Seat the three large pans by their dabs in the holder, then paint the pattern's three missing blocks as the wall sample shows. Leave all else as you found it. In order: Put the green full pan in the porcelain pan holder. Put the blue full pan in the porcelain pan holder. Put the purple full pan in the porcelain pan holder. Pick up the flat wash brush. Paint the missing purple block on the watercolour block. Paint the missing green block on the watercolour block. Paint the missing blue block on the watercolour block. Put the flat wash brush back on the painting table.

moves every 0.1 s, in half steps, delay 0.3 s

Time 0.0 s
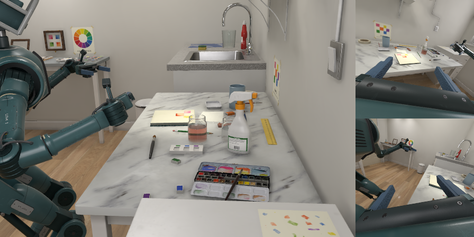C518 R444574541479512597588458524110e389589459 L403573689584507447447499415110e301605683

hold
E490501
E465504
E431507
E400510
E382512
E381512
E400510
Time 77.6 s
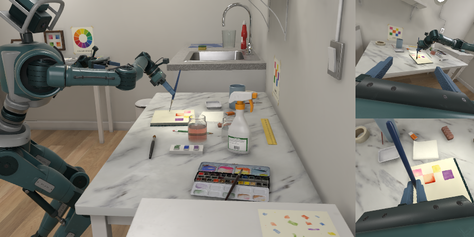C518 R494597662565576497496499400010e448563590 L409573730584507446446499416110e308605723

R500504500
R498506501501500502500
R498508501
R500506500
R500508500
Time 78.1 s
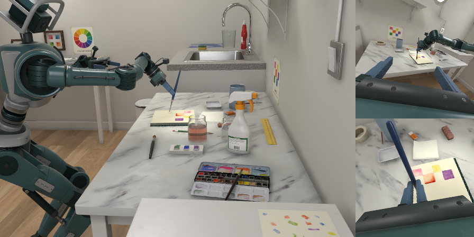C518 R494598663564576497496499400010e448563590 L409573730584507446446499416110e308605723

R500508500
R500498500
hold
hold
hold
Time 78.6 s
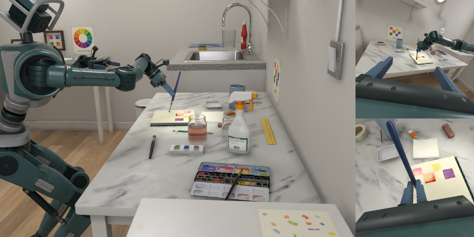C518 R494599663564577497496500400010e448564590 L409573730584507446446499416110e308605723

hold
hold
hold
R500500500501502498500
R506500498
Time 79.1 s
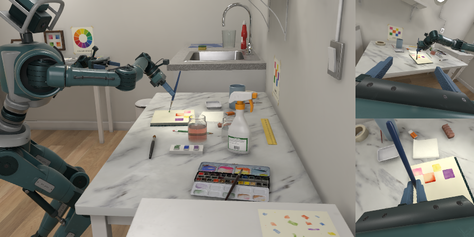C518 R494598663564577497496499400010e448564590 L409573730584507446446499416110e308605723

R514500498500500500500
R520500499
R521500501
R521500501
R520500499
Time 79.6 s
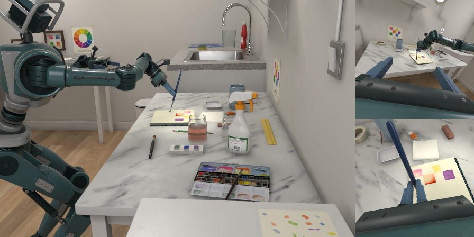C518 R496598662564577497495500400010e448564590 L409573730584507446446499416110e308605723

R520500499
R518500499
R513496501
R502492499
R484492496
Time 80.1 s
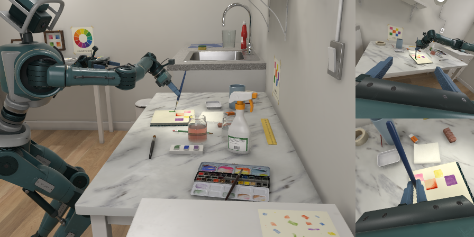C518 R501598662564577497496500400010e448563591 L409573730584507446446499416110e308605723

R469494492
R460500490
R462506490
R477508492
R493508498
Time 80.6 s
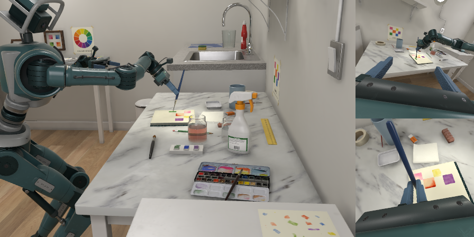C518 R499597661564576497496500400010e448563590 L409573730584507446446499416110e308605723

R508504500
R516502500
R520500499
R520500499
R520500499
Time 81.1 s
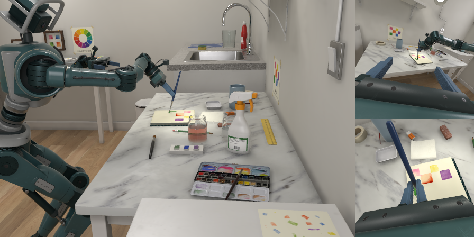C518 R494598660564577497495500400010e449564588 L409573730584507446446499416110e308605723

R521500501
R521500501
R518500499
R510496499
R502492499
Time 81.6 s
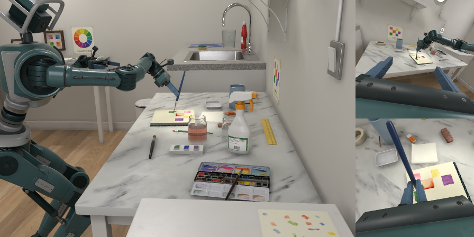C518 R500598660564577497495500400010e449563588 L409573730584507446446499416110e308605723

R484492496
R469496492
R459502488
R461506488
R478508494
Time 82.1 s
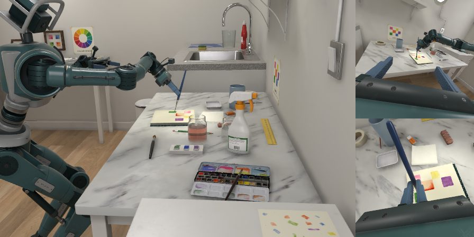C518 R501597659564577497496500400010e449563588 L409573730584507446446499416110e308605723

R495508497
R508504500
R516502500
R520500499
R520500499
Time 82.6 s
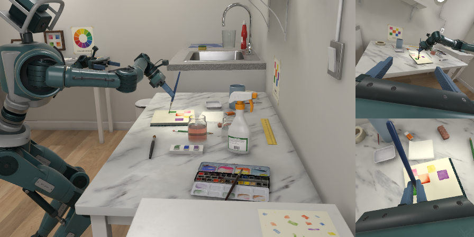C518 R494598657564577497496500400010e450564585 L409573730584507446446499416110e308605723

R520500499
R521500501
R521500501
R518500499
R510494499
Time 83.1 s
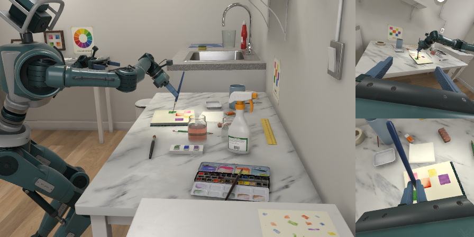C518 R499598657564577497496500400010e450564585 L409573730584507446446499416110e308605723

R504490501
R500492500
hold
hold
hold
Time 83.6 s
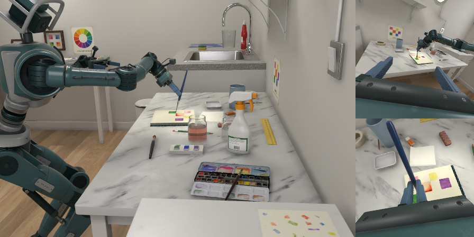C518 R502597657564577497496500400010e449563586 L409573730584507446446499416110e308605723

R500488500
R501472498
R505450480
R509434458499500498500
R516428436
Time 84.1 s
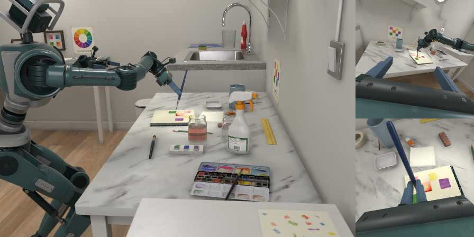C518 R502595657564577497496500400010e450562586 L409573730584507446446499416110e308605723

R518432421499500498500
R520442407499500498500
R521452401499500498500
R524458398499500496500
R523462396
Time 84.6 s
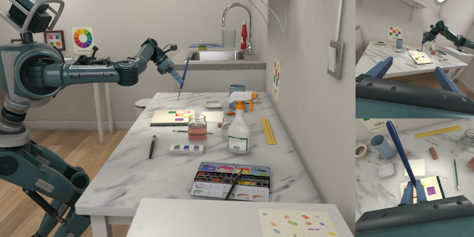C518 R505578642566575497496500400010e452555574 L409573730584507446446499416110e308605723

R523464396499502498500
R524462398
R524462398499500498500
R521462397499500496500
R523464394
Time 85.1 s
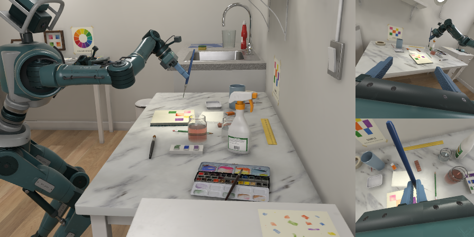C518 R511567614567574497496500400010e451552551 L409573730584507446446499416110e308605723

R523470396499500498500
R522494399501500498500
R521524403501500496500
R519554416
R516574436
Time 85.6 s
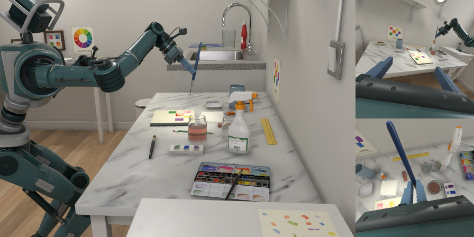C518 R517558586569572497496500400010e445550531 L409573730584507446446499416110e308605723

R508586462
R502588485
R499586498
R500580500
R500562500e495510495
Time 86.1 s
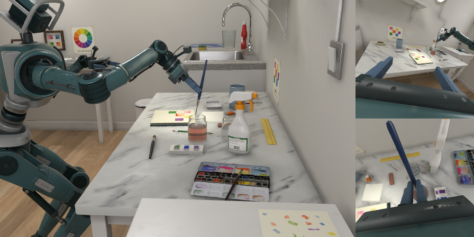C518 R521573569570571497496500400010e435556517 L409573730584507446446499416110e308605723

R499540502e497502497
R499518513
R501506518
R500498494
R499498467
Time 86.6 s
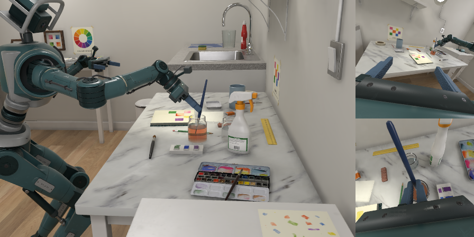C518 R521592569570571497496500400010e433560514 L409573730584507446446499416110e308605723

R499500490
R501500525
R501500510
R499500473
R499500490
